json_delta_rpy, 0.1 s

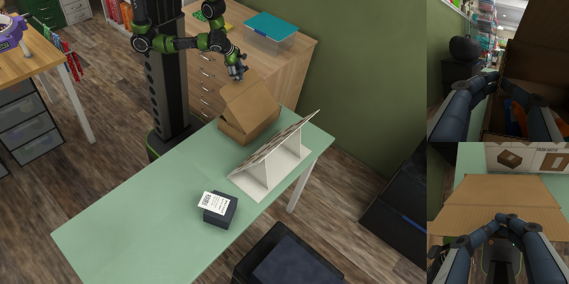R 434 45 250, 43 7 -90, 16 -99 0, 0, tips 0 -5 145, 12 4 146, -12 4 146. L 474 184 128, 100 9 3, 8 -99 10, 0, tips 0 9 145, 12 -5 146, -12 -7 146. Base. Camera 1198 -904 1204, -45 46 -77, 69 72 2

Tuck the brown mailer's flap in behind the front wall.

{"right": {"position": {"x": -1.7, "y": -0.1, "z": -2.8}, "rotation": {"roll": 0.6, "pitch": -0.8, "yaw": 0.4}}}
